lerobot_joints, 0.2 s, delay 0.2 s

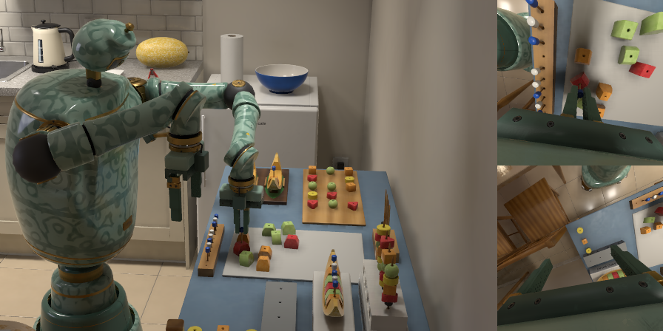R joints 136 61 -105 102 157 -130 87, 454 -344 1130, 0 0 -100, 0 100 0, 110. L joints 103 18 -108 98 116 -88 21, 465 48 882, 1 1 -100, 100 9 1, 11. Torso joints 286. Base. Camera 901 -1559 1721, -23 90 -37, 97 25 1
{"right_j1.pos": 136.0, "right_j2.pos": 61.5, "right_j3.pos": -105.3, "right_j4.pos": 101.7, "right_j5.pos": 156.9, "right_j6.pos": -129.6, "right_j7.pos": 86.9, "right_grip.pos": 100, "left_j1.pos": 102.7, "left_j2.pos": 18.1, "left_j3.pos": -107.6, "left_j4.pos": 98.2, "left_j5.pos": 115.8, "left_j6.pos": -87.6, "left_j7.pos": 20.8, "left_grip.pos": 10, "t1.pos": 286.4, "forward.pos": 0.0, "left.pos": 0.0, "turn_left.pos": 0.0}

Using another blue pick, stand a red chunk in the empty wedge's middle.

{"right_j1.pos": 136.0, "right_j2.pos": 61.5, "right_j3.pos": -105.3, "right_j4.pos": 101.6, "right_j5.pos": 156.9, "right_j6.pos": -129.6, "right_j7.pos": 86.8, "right_grip.pos": 100, "left_j1.pos": 101.5, "left_j2.pos": 17.8, "left_j3.pos": -107.9, "left_j4.pos": 97.7, "left_j5.pos": 114.3, "left_j6.pos": -86.9, "left_j7.pos": 20.5, "left_grip.pos": 8, "t1.pos": 286.3, "forward.pos": 0.0, "left.pos": 0.0, "turn_left.pos": 0.0}
